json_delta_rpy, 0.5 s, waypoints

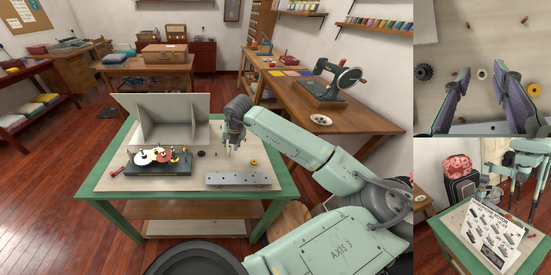R 686 -194 849, 33 -9 -94, -25 -97 0, 36. Camera 239 -14 1315, 73 -12 -67, -16 -99 0

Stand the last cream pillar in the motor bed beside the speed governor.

{"arm": {"position": {"x": 0.2, "y": 0.3, "z": -17.0}, "rotation": {"roll": 0.0, "pitch": -0.1, "yaw": 0.0}}}
